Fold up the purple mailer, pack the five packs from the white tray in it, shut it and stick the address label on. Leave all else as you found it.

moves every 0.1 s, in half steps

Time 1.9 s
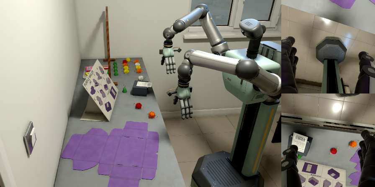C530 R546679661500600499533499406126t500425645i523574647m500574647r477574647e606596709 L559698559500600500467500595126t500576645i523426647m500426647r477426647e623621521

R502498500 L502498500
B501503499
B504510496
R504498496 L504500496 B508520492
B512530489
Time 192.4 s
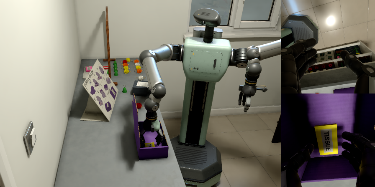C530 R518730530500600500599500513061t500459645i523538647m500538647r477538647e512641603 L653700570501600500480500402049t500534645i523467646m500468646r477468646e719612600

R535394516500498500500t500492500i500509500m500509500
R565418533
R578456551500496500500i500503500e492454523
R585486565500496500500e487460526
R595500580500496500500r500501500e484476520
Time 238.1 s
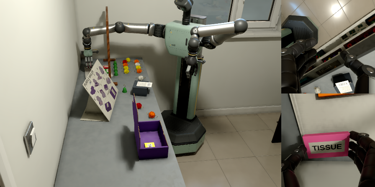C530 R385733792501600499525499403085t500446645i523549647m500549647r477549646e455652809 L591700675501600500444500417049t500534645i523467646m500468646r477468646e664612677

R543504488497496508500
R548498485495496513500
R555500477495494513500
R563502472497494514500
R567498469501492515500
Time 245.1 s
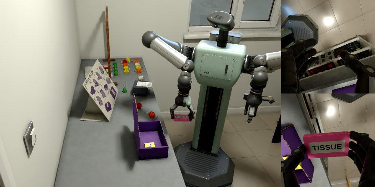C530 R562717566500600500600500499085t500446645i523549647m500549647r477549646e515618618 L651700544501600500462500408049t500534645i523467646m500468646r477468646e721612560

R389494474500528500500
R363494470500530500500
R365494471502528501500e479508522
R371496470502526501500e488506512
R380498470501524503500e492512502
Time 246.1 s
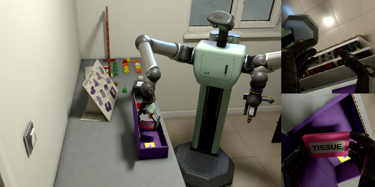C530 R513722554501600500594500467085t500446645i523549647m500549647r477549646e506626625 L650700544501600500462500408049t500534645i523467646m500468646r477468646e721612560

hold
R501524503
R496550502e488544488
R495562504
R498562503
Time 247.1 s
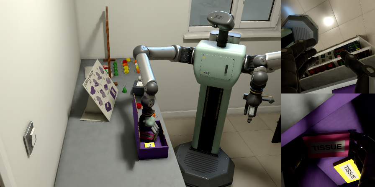C530 R513743554500600500594500467085t500446645i523549647m500549647r477549646e502641622 L651700544501600500462500408049t500534645i523467646m500468646r477468646e721612560

hold
hold
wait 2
R499498502
R497498501
hold
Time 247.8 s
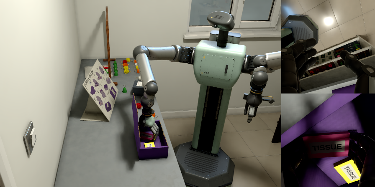C530 R512743554500600500594500467085t500446645i523549647m500549647r477549646e502641622 L651700544501600500462500408049t500534645i523467646m500468646r477468646e721612560

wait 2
Rt500508500i500496500m500496500r500496500
R501496503t500501500i500500501m500500501r500500501
R501494503t500499500i500501500m500501500r500501500
R502490501i500501500m500501500r500501500
R502478501t500499500i500501500m500501500r500501500
R502458501t500499500i500501500m500501500r500501500
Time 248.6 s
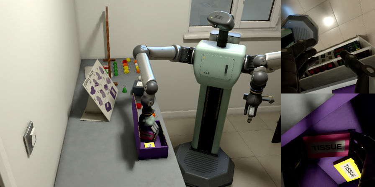C530 R512741554500600500594500467089t500444645i523551647m500551647r477551647e502640623 L651700544501600500462500408049t500534645i523467646m500468646r477468646e721612560

R501424503t500495500i500505500m500505500r500505500
R504398505t500494500i500506500m500506500r500506500
R527396514t500497500
R546414528502496501500e512442519
R545450553502494501500t500501500e502450534
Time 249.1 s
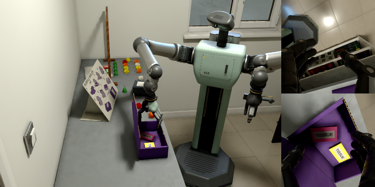C530 R516720556500600499594500467098t500440645i523556647m500556647r477556647e503628628 L651700544501600500462500408049t500534645i523467646m500468646r477468646e721612560

R532484578502492501500e485478552
R523502608500490500500e466500578
R517506625500492500500e460510595
R513506632501496498500
R509504623
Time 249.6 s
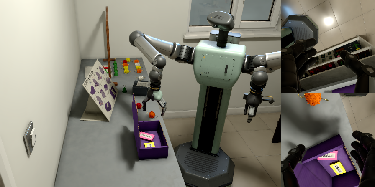C530 R523718586499600499597501474098t500441645i523557647m500557647r477557647e495627651 L650700544501600500462500408049t500534645i523467646m500468646r477468646e721612560

R505502576
hold
hold
R501500498501500498500
hold
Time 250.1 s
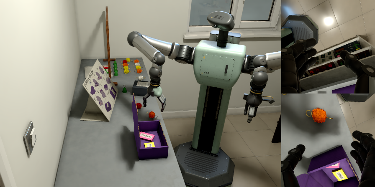C530 R524718595500600500597500474098t500441645i523557647m500557647r477557647e492631660 L651700544501600500462500408049t500534645i523467646m500468646r477468646e721612560

hold
hold
hold
R503498499 B498498497
B493492487
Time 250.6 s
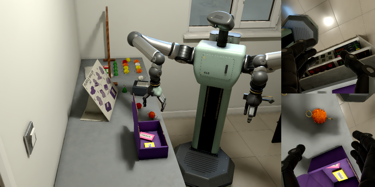C530 R524718596500600500597500474098t500441645i523557647m500557647r477557647e492631661 L650700544501600500462500408049t500534645i523467646m500468646r477468646e721612560

B484484474
B476476460
B469470448
B463464438
B458461432
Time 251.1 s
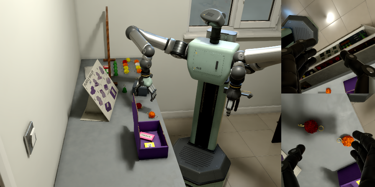C530 R508718633500600500591500459098t500441645i523557647m500557647r477557647e487631702 L624700561501600500447500415049t500534645i523467646m500468646r477468646e697612566

B455458427
B454458425
B455459427
B460462433
B464465438
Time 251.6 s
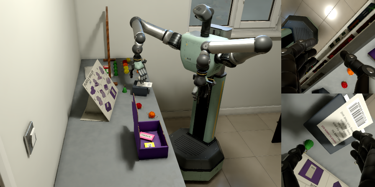C530 R495718700500600499577499436098t500441645i523557647m500557647r477557647e494631771 L588700600501600499426500432049t500534645i523467646m500468646r477468646e660612584

B469470448
B477477461
B485484473
B493493488
hold
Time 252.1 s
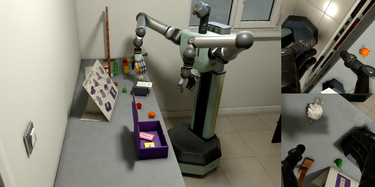C530 R496718733500600499568499426098t500441645i523557647m500557647r477557647e503631803 L575700621501600499418500443049t500534645i523467646m500468646r477468646e644612596

hold
hold
hold
hold
hold
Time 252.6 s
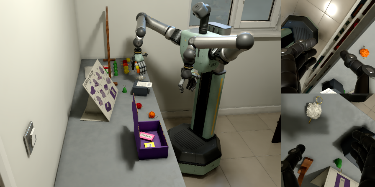C530 R496718732500600500568500427098t500441645i523557647m500557647r477557647e504631803 L575700620500600499418500442049t500534645i523467646m500468646r477468646e644612596

hold
hold
R452498525502512504500t500503500i500498500m500498500r500498500
R403496553502524508500t500505500i500496500m500496500r500496500
R385496566502528508500
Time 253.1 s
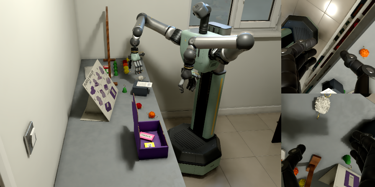C530 R486718736498600501561502421095t500443645i523555647m500555647r477555647e504633806 L576700620500600499418500442049t500534645i523467646m500468646r477468646e644612596

R389496563504524510500t500502500i500500499m500499500r500499500e506504516
R395496561504522514500t500506501i500498500m500498500r500498500
R403494557504520516500t500501500
R413496555502516516500t500501500r500498500
R417498557502514518500t500506500i500495500m500495500r500495500
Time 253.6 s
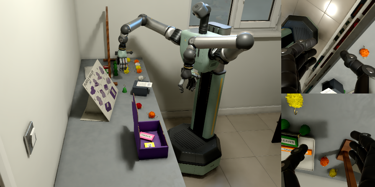C530 R457717752487599504544509411088t500447645i523553647m500553647r477552647e506636810 L575700620500600499418500442049t500534645i523467646m500468646r477468646e644612596

R431500551502512516500t500499500i500499500m500499500r500499500e504504508
R441500545500510514500m500501500r500501500
R447500541500510514500i500502500m500502500
R451504541498510514500
R453508541498508512500
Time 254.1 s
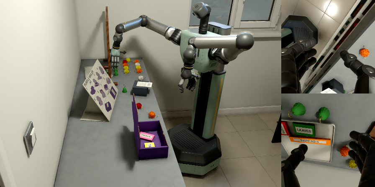C530 R440718764476597505533513407088t500446645i523552647m500552647r477552647e507639813 L575700620500600499418500442049t500534645i523467646m500468646r477468646e644612596

R453512543498506510500
R455516541496506508500
R457522541496508506500
R461530545496508500500e490524494
R469538546496508490500e482522480
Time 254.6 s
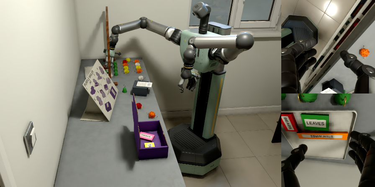C530 R427724776472596504527512404088t500446645i523552647m500552647r477552647e507644815 L575700620500600499418500442049t500534645i523467646m500468646r477468646e644612596

R485536544496508476500e469512456
R499528540494508464500e461500433
R509524538493508460500
R506514526496506472500
R504502510
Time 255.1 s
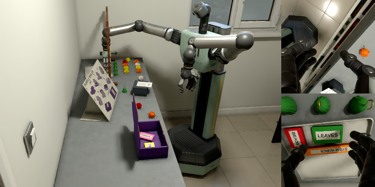C530 R425732786500600500522500402088t500446645i523552647m500552647r477552647e497646798 L575700620500600499418500442049t500534645i523467646m500468646r477468646e644612596

hold
hold
hold
hold
hold
